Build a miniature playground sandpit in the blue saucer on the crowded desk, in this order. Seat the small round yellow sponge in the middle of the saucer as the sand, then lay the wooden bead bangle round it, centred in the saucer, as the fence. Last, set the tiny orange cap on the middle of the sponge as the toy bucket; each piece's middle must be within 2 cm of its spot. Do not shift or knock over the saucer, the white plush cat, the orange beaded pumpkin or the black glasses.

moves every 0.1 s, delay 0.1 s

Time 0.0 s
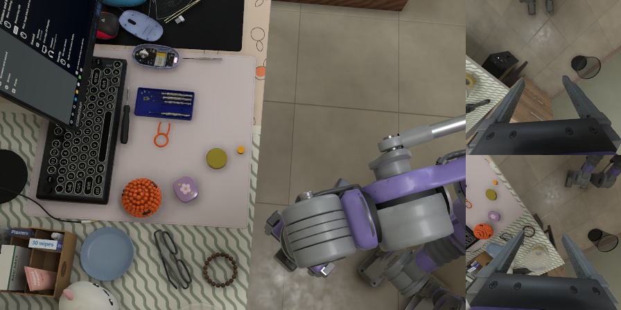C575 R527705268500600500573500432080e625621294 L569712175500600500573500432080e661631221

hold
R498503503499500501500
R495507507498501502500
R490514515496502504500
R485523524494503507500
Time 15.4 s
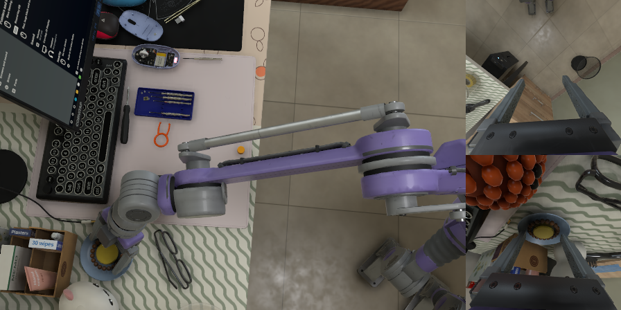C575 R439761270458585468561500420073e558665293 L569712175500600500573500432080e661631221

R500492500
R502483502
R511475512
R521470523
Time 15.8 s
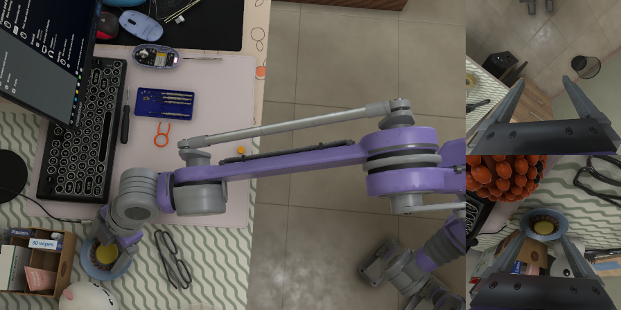C575 R440756270458585468561500420073e559663293 L569712175500600500573500432080e661631221

R528468531
R532471535500500500494
R535477537
R537483538500500500485
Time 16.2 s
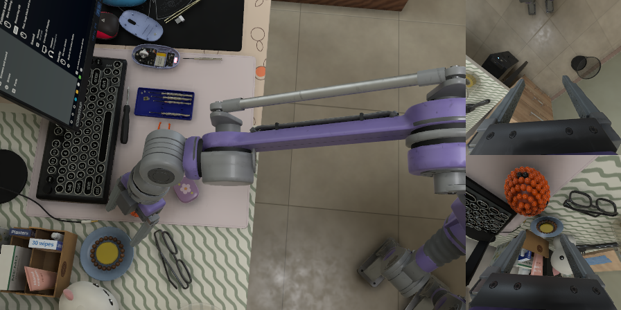C575 R452743284458585468560500420073e569648297 L569712175500600500573500432080e661631221

R539491538
R541497538500500499493
R543500536
R544500534500500500493
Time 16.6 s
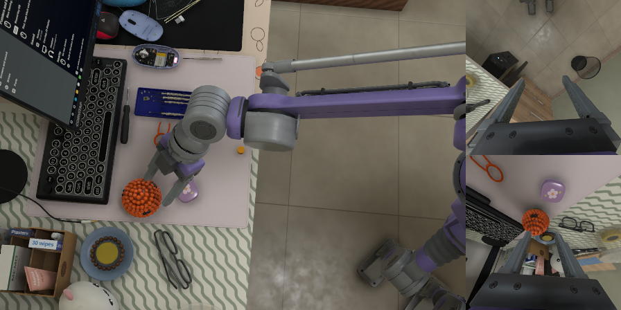C575 R469740301458585468560500420051e580638301 L569712175500600500573500432080e661631221

R546502532
R546506531500500499496
R545514529
R543521526
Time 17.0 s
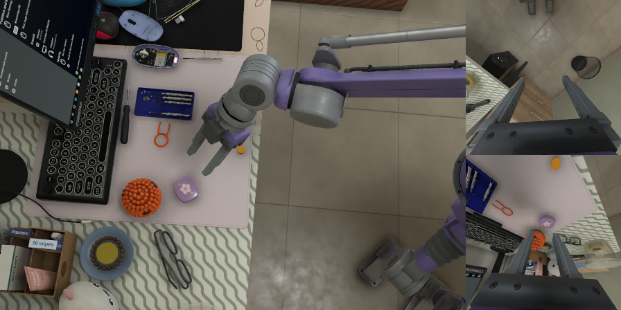C575 R489741314458585468560500420040e590632304 L569712175500600500573500432080e661631221

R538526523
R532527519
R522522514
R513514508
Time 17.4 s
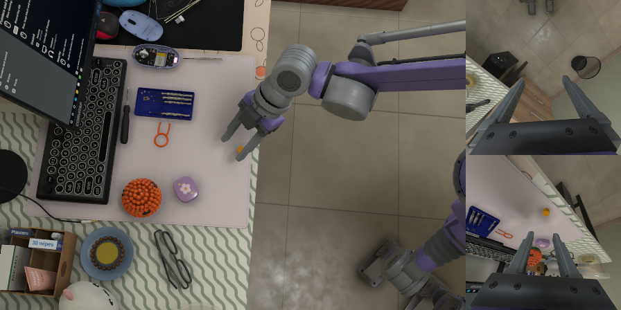C575 R503751323458585468560500420040e590632309 L569712175500600500573500432080e661631221

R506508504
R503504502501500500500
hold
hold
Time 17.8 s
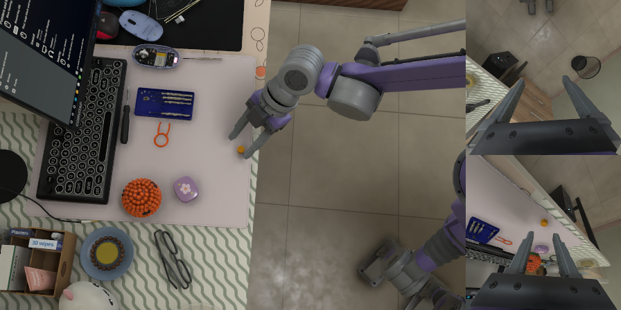C575 R507755326458585469560500420040e589633311 L569712175500600500573500432080e661631221

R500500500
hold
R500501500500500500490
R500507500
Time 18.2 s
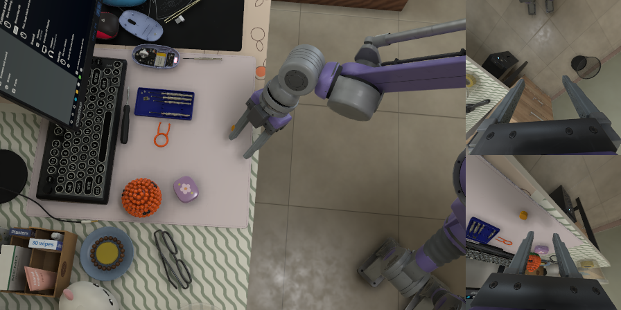C575 R507755326458585469560500420040e589633311 L569712175500600500573500432080e661631221

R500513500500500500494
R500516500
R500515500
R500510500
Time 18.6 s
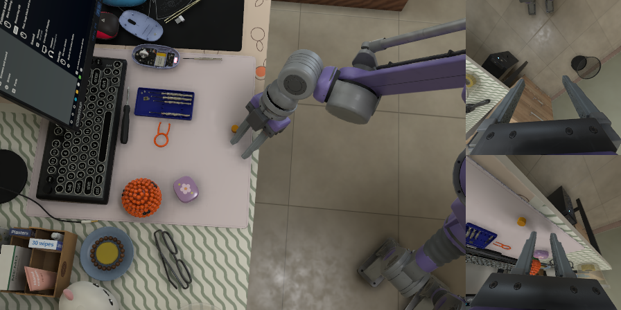C575 R507760326458585469560500420029e585635312 L569712175500600500573500432080e661631221

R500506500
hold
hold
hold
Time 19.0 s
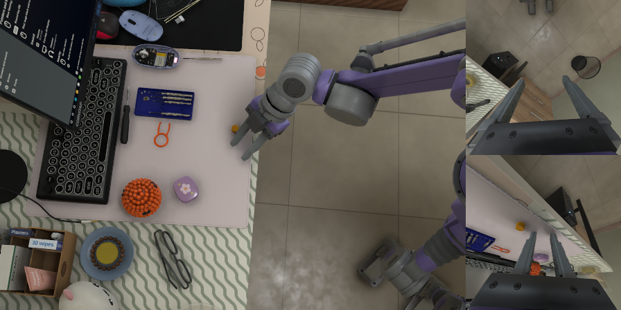C575 R507763326458585469560500420029e582637313 L569712175500600500573500432080e661631221

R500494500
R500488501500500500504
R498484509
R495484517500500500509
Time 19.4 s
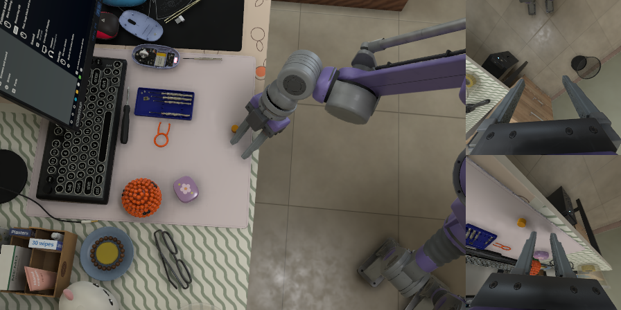C575 R507760326458585469560500420029e584636313 L569712175500600500573500432080e661631221

R494489522
R494495523
R495498518
R497499512
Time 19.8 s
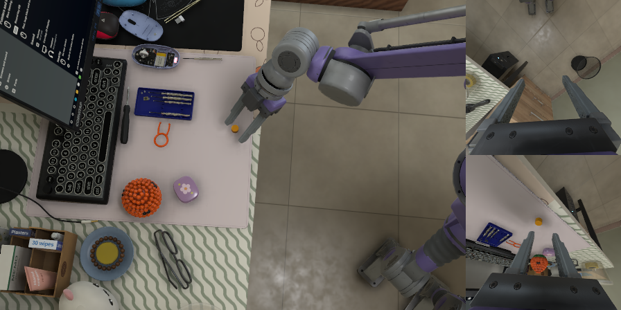C575 R504756335458585469560500420038e586635315 L569712175500600500573500432080e661631221

R498499506
R499500503500500500503
hold
R500500501
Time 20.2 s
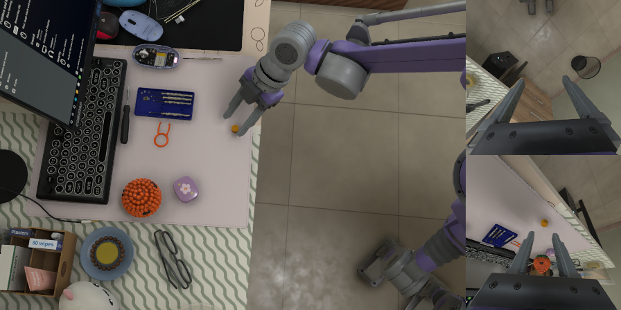C575 R504755338458585469560500420038e586636317 L569712175500600500573500432080e661631221

hold
hold
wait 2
R500507499500500500489
R500513499500500500488
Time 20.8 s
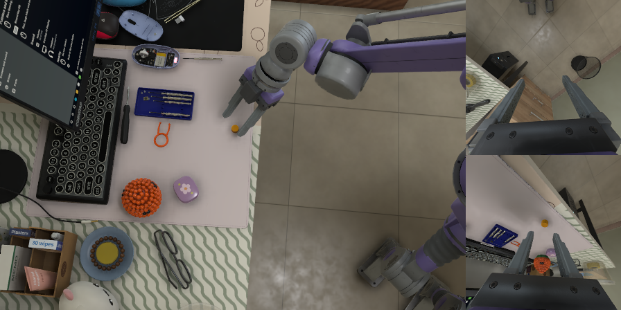C575 R504755338458585469560500420041e586636317 L569712175500600500573500432080e661631221

R500516499
R500515500
R500510500
R500505500
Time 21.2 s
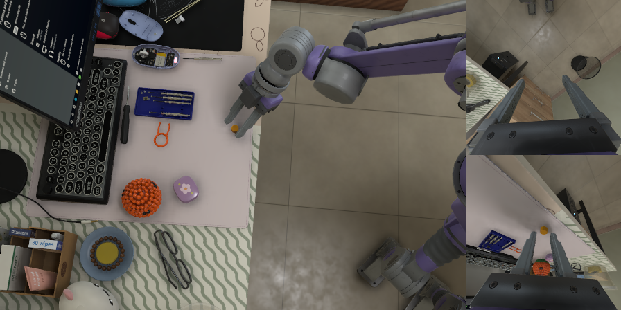C575 R504761338458585469560500420029e582639319 L569712175500600500573500432080e661631221

R500502500
hold
hold
R501500500500500500484
hold
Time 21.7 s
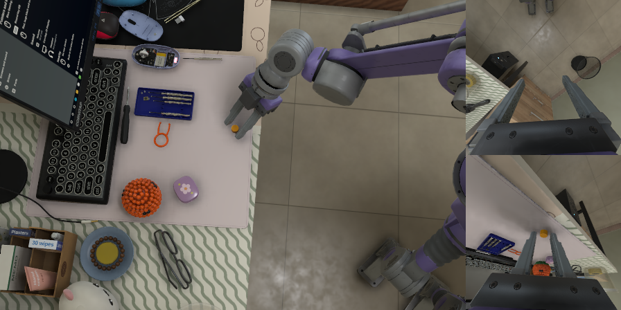C575 R504763338458585469560500420029e581640319 L569712175500600500573500432080e661631221

R500500500
hold
hold
R500500500500500500496
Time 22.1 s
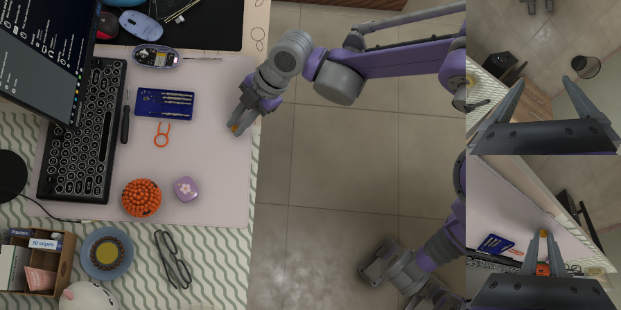C575 R504763338458585469560500420015e581640319 L569712175500600500573500432080e661631221

R500499500500500500496
R500493500
R499485497
R493477486
R486473473
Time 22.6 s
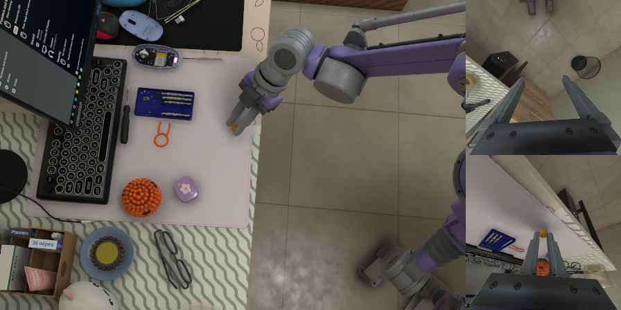C575 R504760337458585469560500420015e583638318 L569712175500600500573500432080e661631221

R481472463
R478473459
R475478456
R474483455
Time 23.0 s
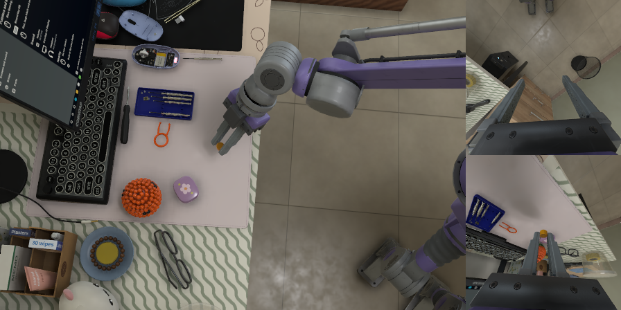C575 R495747321459586469560500420015e589632308 L569712175500600500573500432080e661631221

R471489455
R469495456
R465499458
R462500461
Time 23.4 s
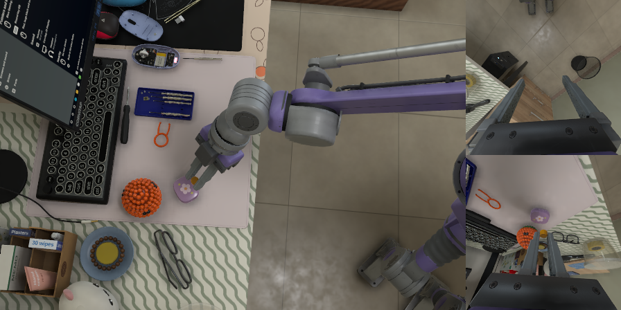C575 R482743301459586469560500420015e589632302 L569712175500600500573500432080e661631221

R459500464
R456500466
R455502469
R455504470
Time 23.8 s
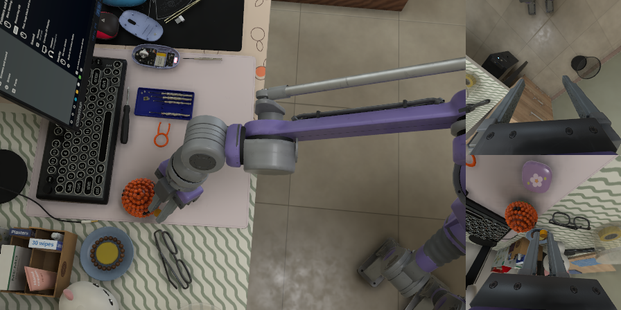C575 R464743286459586469560500420015e580639298 L569712175500600500573500432080e661631221

R456511472
R458518473
R464525478
R473528483
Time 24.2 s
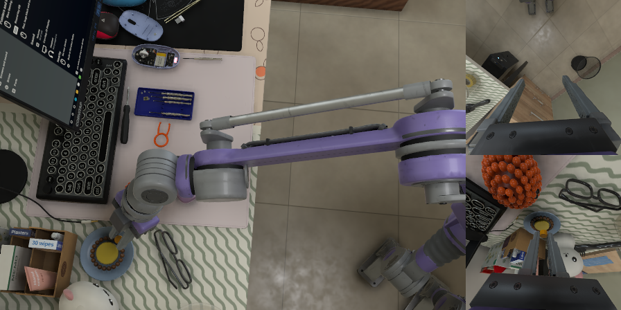C575 R446749274459585469560500420015e567652294 L569712175500600500573500432080e661631221

R483523490
R491515494
R496508498
R498504499
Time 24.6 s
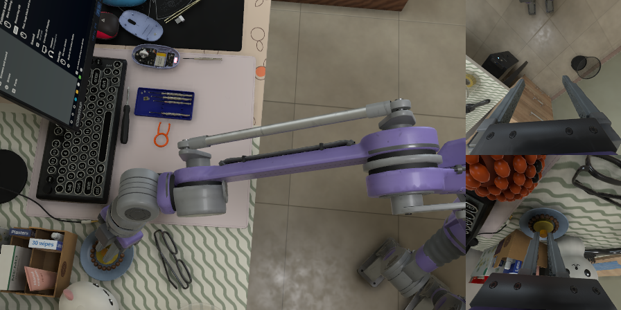C575 R439758270458585469560500420015e559662293 L569712175500600500573500432080e661631221

hold
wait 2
R500501501
R500503501500500500510
hold
